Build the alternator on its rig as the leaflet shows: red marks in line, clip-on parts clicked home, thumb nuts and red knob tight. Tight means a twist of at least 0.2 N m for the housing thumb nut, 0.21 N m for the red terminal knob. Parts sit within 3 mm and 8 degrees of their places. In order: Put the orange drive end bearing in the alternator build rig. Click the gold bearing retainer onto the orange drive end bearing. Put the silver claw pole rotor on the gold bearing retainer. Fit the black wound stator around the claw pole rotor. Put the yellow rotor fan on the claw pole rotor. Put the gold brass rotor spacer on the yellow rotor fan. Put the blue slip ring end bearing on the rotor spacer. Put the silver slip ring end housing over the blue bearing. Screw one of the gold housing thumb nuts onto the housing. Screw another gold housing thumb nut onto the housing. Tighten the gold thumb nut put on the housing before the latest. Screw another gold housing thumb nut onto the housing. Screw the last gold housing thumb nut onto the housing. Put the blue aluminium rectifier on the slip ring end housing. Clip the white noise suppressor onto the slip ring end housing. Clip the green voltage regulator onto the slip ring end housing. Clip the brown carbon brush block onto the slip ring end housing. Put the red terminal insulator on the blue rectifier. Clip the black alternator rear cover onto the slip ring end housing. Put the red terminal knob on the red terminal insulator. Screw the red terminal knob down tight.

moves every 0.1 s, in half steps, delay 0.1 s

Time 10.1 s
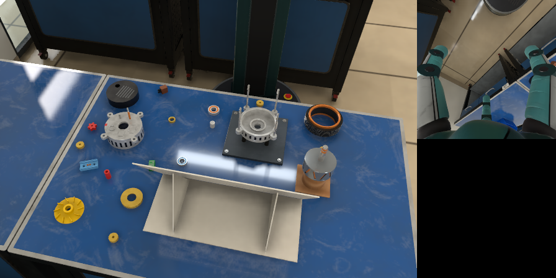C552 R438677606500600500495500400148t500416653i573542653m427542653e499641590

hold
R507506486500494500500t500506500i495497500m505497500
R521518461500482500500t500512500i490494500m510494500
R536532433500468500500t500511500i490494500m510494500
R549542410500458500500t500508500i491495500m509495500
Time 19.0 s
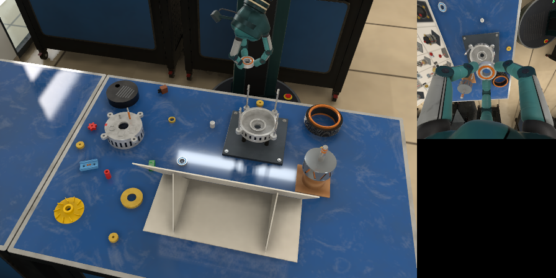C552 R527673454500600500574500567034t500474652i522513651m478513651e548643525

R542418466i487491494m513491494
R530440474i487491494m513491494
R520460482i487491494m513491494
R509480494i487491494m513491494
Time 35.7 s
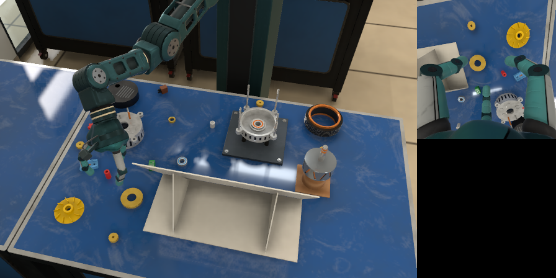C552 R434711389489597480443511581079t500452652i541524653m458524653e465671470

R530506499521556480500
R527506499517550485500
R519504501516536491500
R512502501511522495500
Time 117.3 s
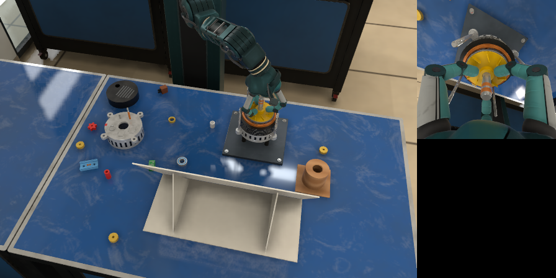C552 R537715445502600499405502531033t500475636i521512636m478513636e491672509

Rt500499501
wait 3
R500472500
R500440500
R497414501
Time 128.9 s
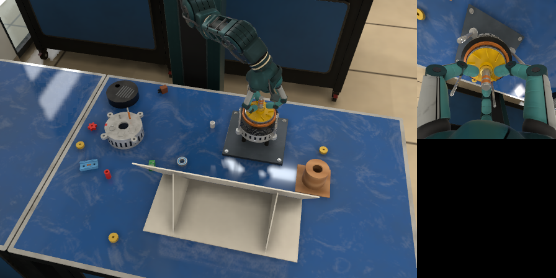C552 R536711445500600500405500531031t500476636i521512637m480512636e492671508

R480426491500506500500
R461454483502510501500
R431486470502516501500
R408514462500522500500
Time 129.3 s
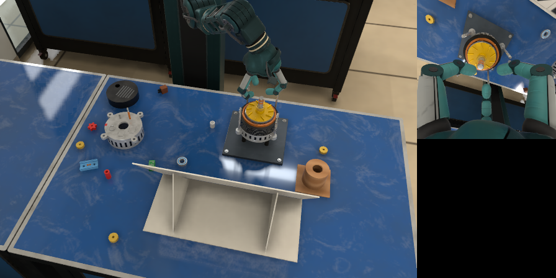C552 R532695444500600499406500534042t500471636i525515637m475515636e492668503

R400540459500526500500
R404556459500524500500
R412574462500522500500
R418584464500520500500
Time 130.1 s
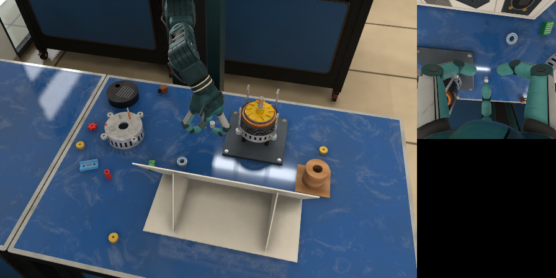C552 R495720428500600501422500562042t500471636i526515637m475515636e477671504

R433576471497516501500
R445564475497514501500
R460546480499510502500
R472530488499508502500
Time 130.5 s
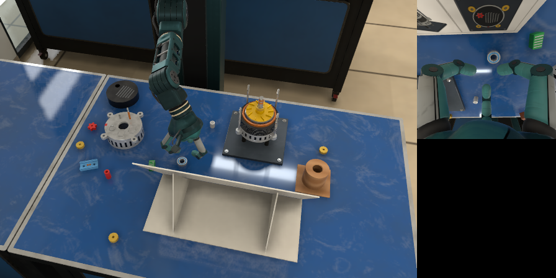C552 R482735423500600501429500570042t500471636i526515637m475515636e471669500

R487514494
hold
hold
hold
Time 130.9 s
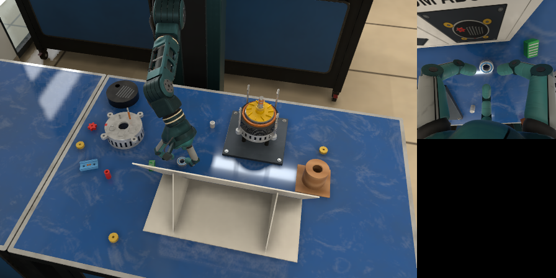C552 R477740421500600500432500573042t500471636i526515637m475515636e470667498

R501504503500512500500
R501508503500522500500
R501520503500518500500
R502528501
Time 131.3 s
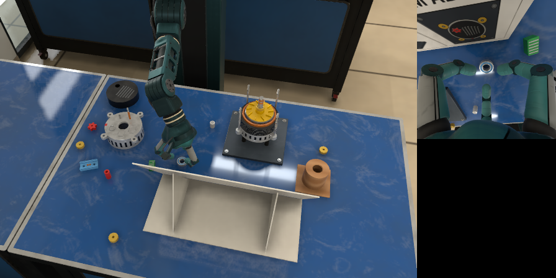C552 R477741421500600500438500578042t500471636i526515637m475515636e471668499

R502534501
R500532500
R500524500
R500514500
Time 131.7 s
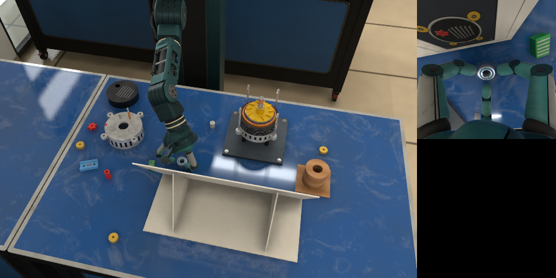C552 R477748421499600500441499580042t500471636i526515637m475515636e471667497

R500506500
hold
hold
Rt500504500i498499500m502499500
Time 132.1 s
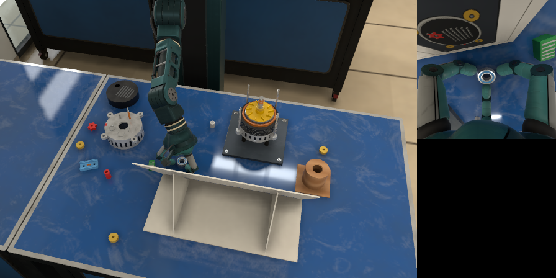C552 R477749421499600500441500580042t500471636i525515636m475515636e471666496

Rt500506500i493496500m507496500
Ri491495500m509495500
Rt500503500i496498500m504498500
Rt500502500i499499500m501499500
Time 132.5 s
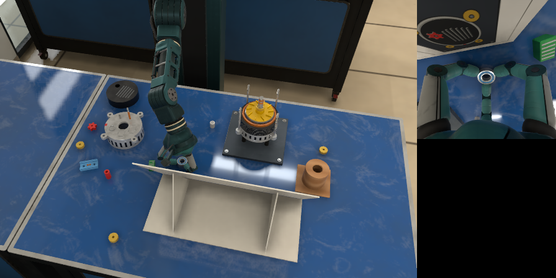C552 R477749421500600500440500580029t500476636i519511637m481511636e471666496

Rt500499499i498499498m502499498
Rt500501498i495497497m505497497
Rt500503498i493496496m507496496
hold
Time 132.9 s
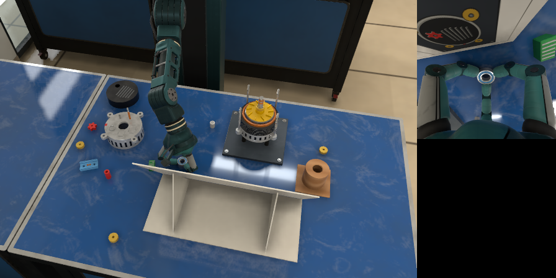C552 R477749421499600500440500580028t500476636i519511636m481511636e471666496

Rm505497497
hold
hold
R500470500
R504438501500498500500
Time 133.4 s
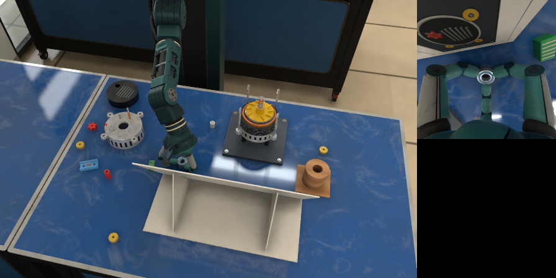C552 R477749421500600500440499580027t500477636i518511636m482510635e471666496

R520412509500494500500
R543400519501488498500
R563398528501482498500
R577402533500476500500
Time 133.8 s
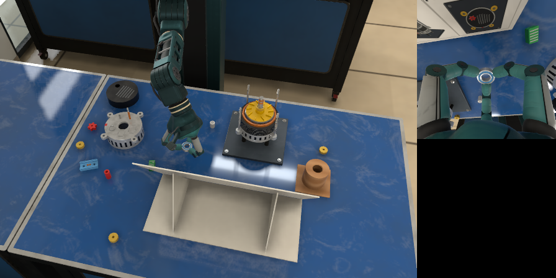C552 R481733423500600500437500578027t500477636i518511636m482510635e472670503

R585406536502474501500
R586404534503474499500
R586404534503474499500
R587408535503474499500
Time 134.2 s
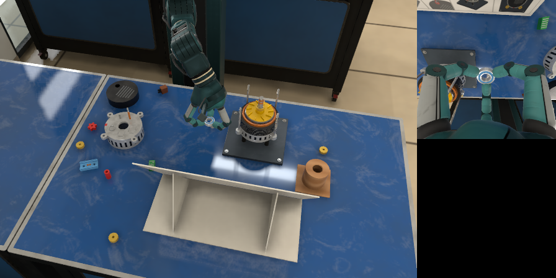C552 R500710431500600499423500563027t500477636i518511636m482510635e478672505

R595420538501472498500
R602434542501470498500
R606458543502468501500
R602482542502468501500t500503498i495496497m505496497
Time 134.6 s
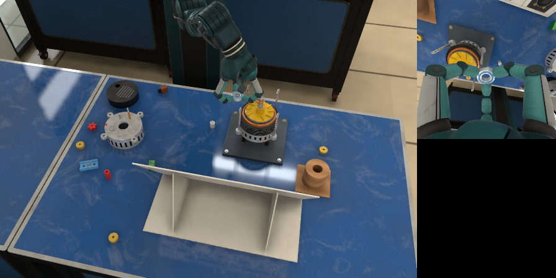C552 R518695438500600499413500549027t500477636i518511636m482510635e486669502

R580510532501476498500i495496497m504496497
R553534521501484498500i495496497m504496497
R525542512501492498500i495496497m504496497
R508538506i495496497m504496497
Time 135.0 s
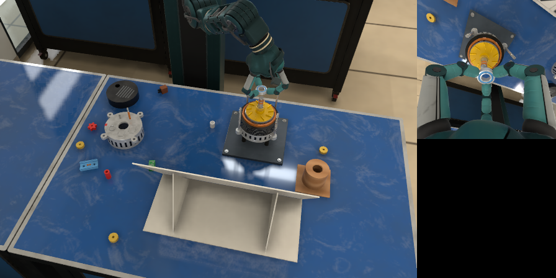C552 R536698445499600500405499531027t500477635i518511636m482510635e493668504

R500522500i495496497m504496497
Ri495495497m504496497
Ri495495497m504496497
R500500500i495495497m504496497
Ri496495497m504496497
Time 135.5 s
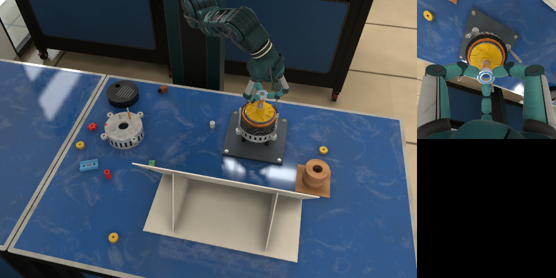C552 R536701445500600500405500531027t500477635i518511636m482510635e493669505

R500504500i496495497m504496497
R500508500i496495497m504496497
R500510500i496495497m504495497
R499508502i496495497m504495497
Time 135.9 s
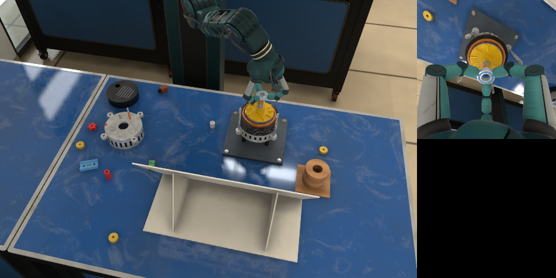C552 R536703445500600500405500531027t500477635i518511636m482510635e493670505

R499508502i496495497m504495497
R500506500i496495497m504495497
R500504500i496495497m504495497
Ri496495497m504495497
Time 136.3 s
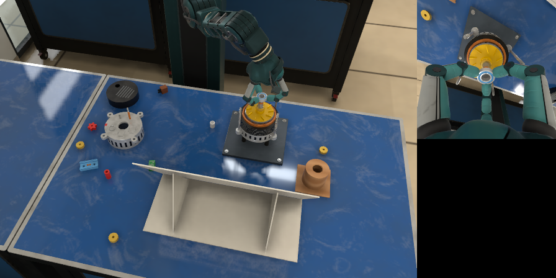C552 R536704445500600500405500531027t500477635i518511636m482510635e493670506

Ri496495497m504495497
Ri496495497m504495497
R500502500i496495497m504495497
R500514500i496495497m504495497
R500528500i496495497m504495497
R500536500i496495497m504495497
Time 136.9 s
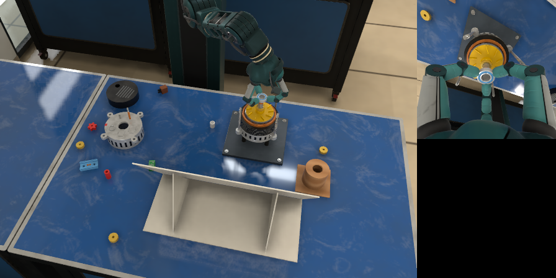C552 R536705445500600500405500531027t500477635i518511636m482510635e492670507

R500536500i496495497m504495497
R500526500i496495497m504495497
R500512500i496495497m504495497
Ri496495497m504495497
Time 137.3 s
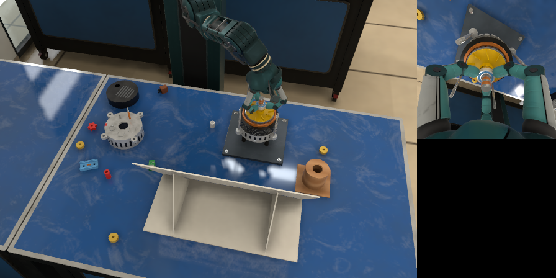C552 R536712445500600500405500531027t500477635i518511636m482510635e492671508

Ri496495497m504495497
Ri496495497m504495497
Ri496495497m504495497
Ri497496498m503496498
Rt500501500i499499500m501499500
Rt500499500i501500500m499500500
Rt500498500
Rt500498500i501501500m498501500
Rt500498500i502501500m498501500
Rt500497500i503502500m497502500
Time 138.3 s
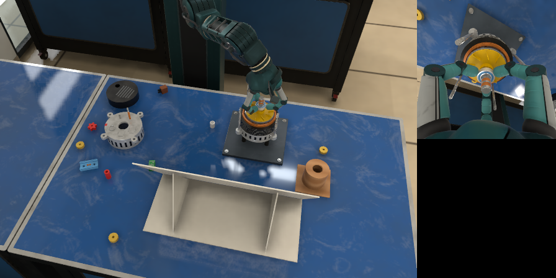C552 R536713445500600500405500531031t500475635i520511636m480511636e492671508

Rt500498500i504502500m497502500
Rm497502500
Rt500499501
hold
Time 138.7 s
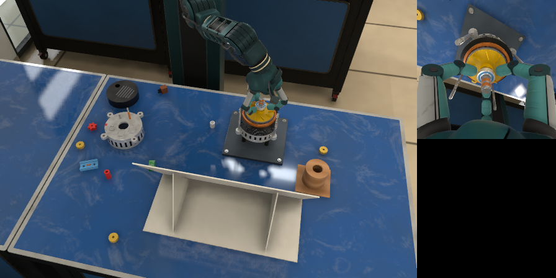C552 R536713445500600500405500531038t500472636i524514636m476514636e492671508

Rm499501501
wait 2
R499472502
R497442501t500498500i503502500m498501500
R493416500500498500500t500494504i508504506m493504505
R483406500t500490511i511507513m488507513
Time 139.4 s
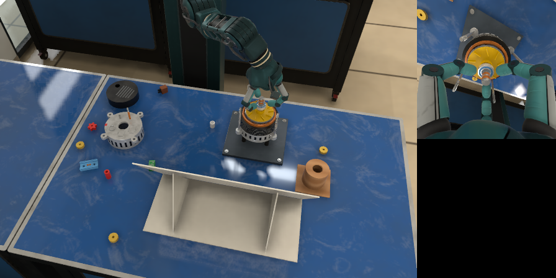C552 R536709445500600500405500531040t500471636i524514636m475514637e492671507

R457418500500496500500t500486515i514508515m489507513
R427446501502496501500t500484510i515508509m485508509
R397482503502494501500t500483505i515508504m485509504
R381508504502492501500t500483501i515509501m484509502
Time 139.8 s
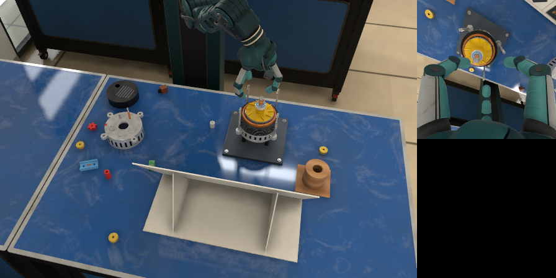C552 R528691445500600499404500529076t500455651i541524651m460523651e490669503

R374526504502492501500t500481500i515509500m484509500
R377534504502492501500t500481500i515509500m485509500
R378538505500492500500t500487500
R380538503497492501500
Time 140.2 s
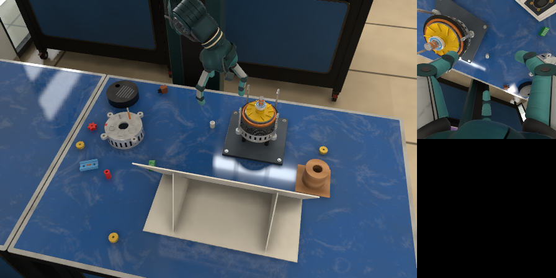C552 R502695447500600500403500523122t500431653i560535653m440535653e478672506

R378538505489492502500
R379538508479492503500
R379538508475492505500
R380536506476492508500
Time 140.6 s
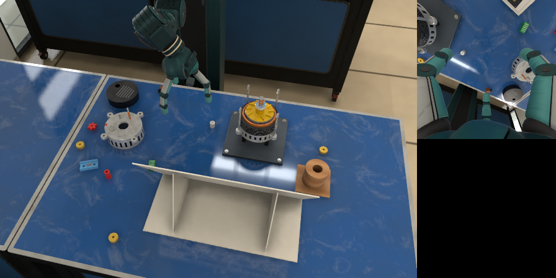C552 R479702447501600494402502518134t500425653i565538653m435537653e468676514

R380538506481494511500
R381540504485494514500
R385544502494494513500
R391548501503494509500
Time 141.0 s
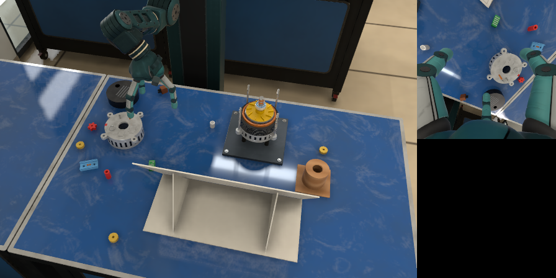C552 R454710449496597478401499513134t500425653i565538653m435537653e462677520

R412556498522494500500
R439560497534496492500
R463550497533498491500
R478536497524500492500
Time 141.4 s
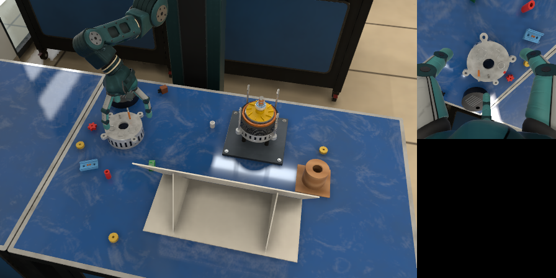C552 R432722450496599489400497507134t500425653i565538653m435537653e452672512

R490518500512500496500
hold
hold
hold
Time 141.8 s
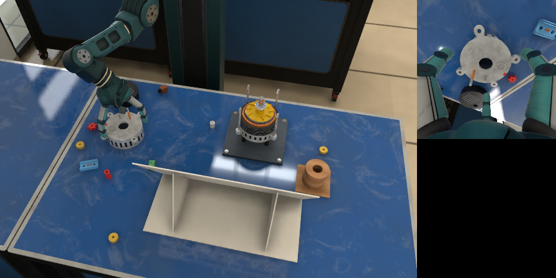C552 R429727450500600500400500507134t500425653i565538653m435537653e448668506

hold
Rt500499500i501501500m498501500
Rt500496500i504502500m496502500
Rt500493500i506504500m494504500
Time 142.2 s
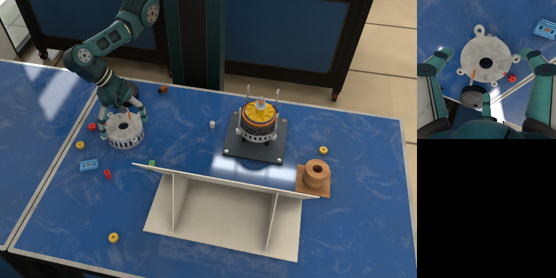C552 R429727450500600500400500507135t500424653i565538653m435538653e448668506

Rt500493500i506503500m494503500
hold
hold
hold
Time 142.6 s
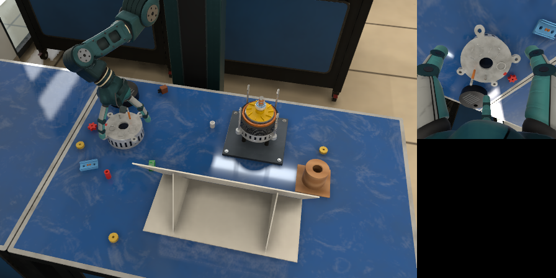C552 R429727450500600500400500507148t500416653i573542653m427542652e448668506

hold
Rt500504500i498499500m502499500
R500500500t500505500i496498500m504498500
Rt500505500i496498500m504498500
Rt500504500i496498500m504498500
Ri497498500m504498500
Rt500502500i497498500
Rt500501501i497498501m503498501
Rt500499500i500500499m500500499
Rt500501500i498499500m502499500
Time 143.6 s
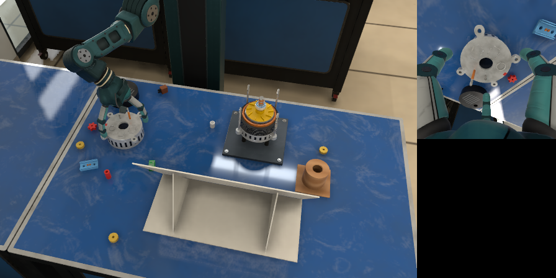C552 R429727450500600500400500507134t500424653i565537653m435537653e448668506

Rt500505500i494496501m507496501
Rt500501500i501501500m499501500
Rt500499499
hold
hold
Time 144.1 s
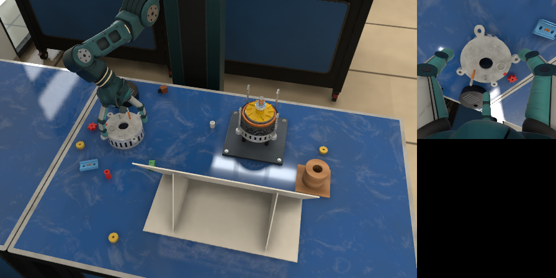C552 R429727450500600500400500507131t500425653i564537653m436537653e448668506

R502504501
R502510501
R502520501
R500526500
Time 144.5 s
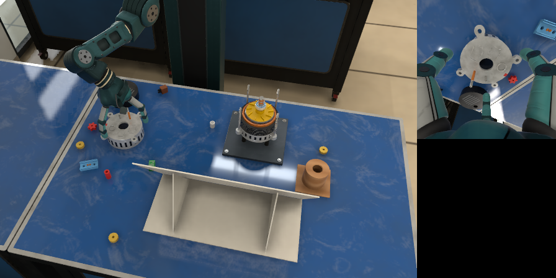C552 R429728450500600500400500507134t500425652i565538653m435538653e448668506

R500530500
R500532500
R500532500
R500528500
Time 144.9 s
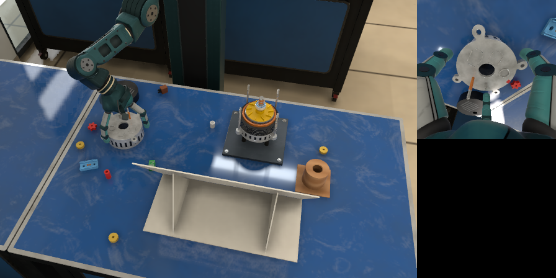C552 R429735450500600500400500507134t500425652i565538653m435538653e448667506

R500520500
R500514500
hold
hold
